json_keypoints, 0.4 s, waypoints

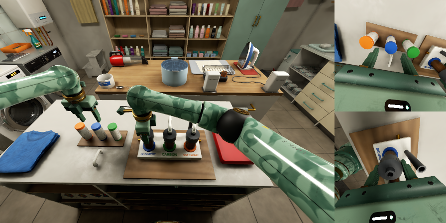R 437 92 132, 0 0 -100, 100 4 0, 57. L 499 354 163, 0 0 -100, -1 -100 0, 62. Base. Head 0 45. Camera 125 1 590, 71 0 -71, 1 -100 0
{"right": {"points": [436.5, 92.1, 252.1, 398.3, 89.9, 132.0, 475.4, 93.2, 132.2]}, "left": {"points": [499.8, 353.6, 282.6, 498.9, 312.7, 162.5, 499.9, 394.8, 162.7]}, "base": [0.0, 0.0, 0.000], "head": [0.007, 0.786]}

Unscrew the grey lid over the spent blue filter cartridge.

{"right": {"points": [435.1, 91.3, 249.6, 391.4, 88.9, 129.5, 479.4, 92.6, 129.7]}, "left": {"points": [499.8, 353.4, 282.7, 498.9, 312.7, 162.6, 499.8, 394.8, 162.8]}, "head": [0.005, 0.786]}
